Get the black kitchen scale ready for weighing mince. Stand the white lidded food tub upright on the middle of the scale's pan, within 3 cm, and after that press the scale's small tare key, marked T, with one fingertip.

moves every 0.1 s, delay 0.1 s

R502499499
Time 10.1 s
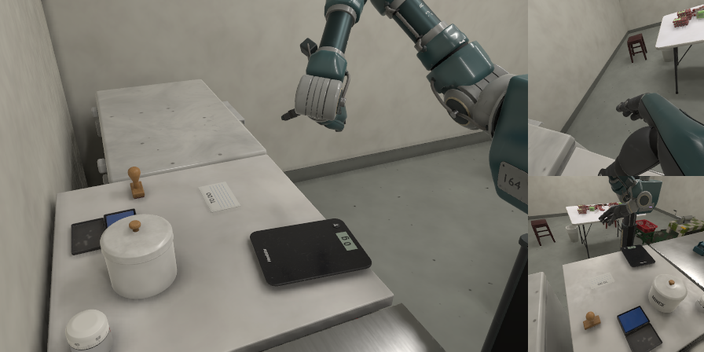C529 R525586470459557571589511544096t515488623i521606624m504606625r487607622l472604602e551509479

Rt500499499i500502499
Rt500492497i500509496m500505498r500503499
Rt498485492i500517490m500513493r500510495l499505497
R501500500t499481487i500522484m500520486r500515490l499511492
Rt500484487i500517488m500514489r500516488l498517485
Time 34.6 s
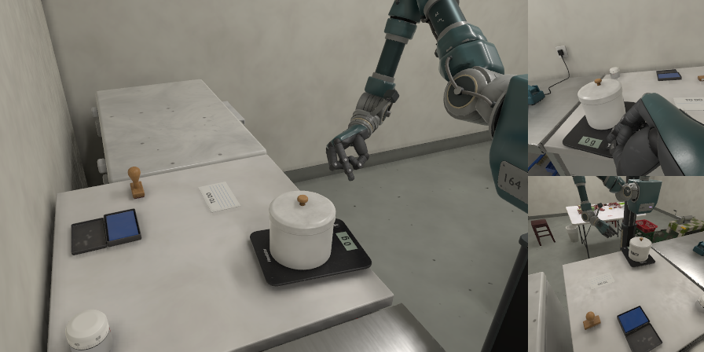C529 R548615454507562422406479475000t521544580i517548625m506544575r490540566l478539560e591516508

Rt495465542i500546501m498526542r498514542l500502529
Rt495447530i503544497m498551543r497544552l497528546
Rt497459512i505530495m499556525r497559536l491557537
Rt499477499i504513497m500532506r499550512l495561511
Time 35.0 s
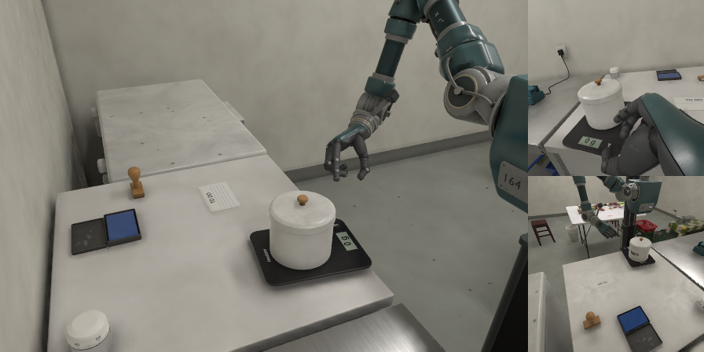C529 R548615454507562422406479475053t516512624i517593627m504569619r488554610l477542592e591516508

Rt500491498m500516499r501523500l499534496
Rr501512498l501514494
Rl501506497
hold
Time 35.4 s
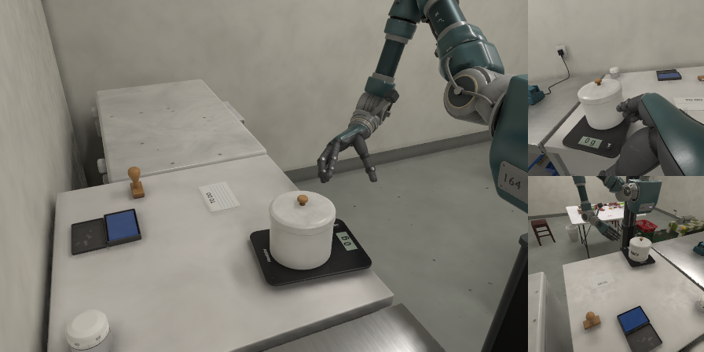C529 R548615454507562422406479475096t515489623i521606624m504605625r488603622l471601604e591516508

hold
hold
hold
hold
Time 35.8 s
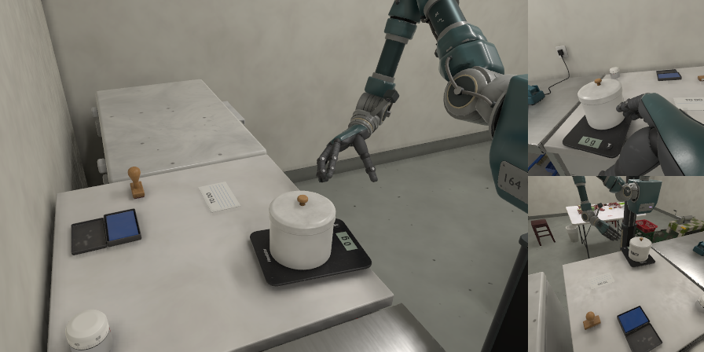C529 R548615454507562422406479475096t515488623i521606624m504606625r488607621l472604602e591516508

hold
hold
hold
hold
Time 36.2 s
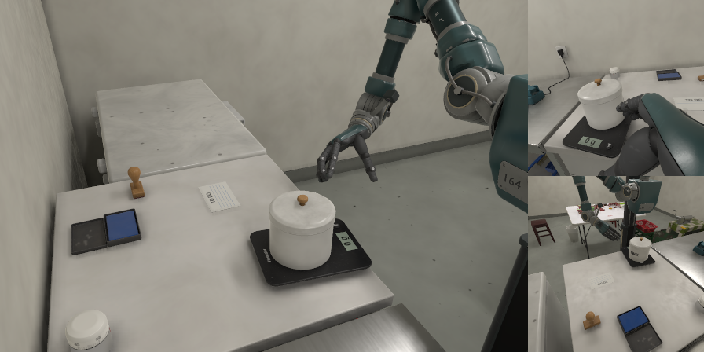C529 R548615454507562422406479475096t515488623i521606624m504606625r488607621l472605602e591516508

hold
hold
hold
hold
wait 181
done
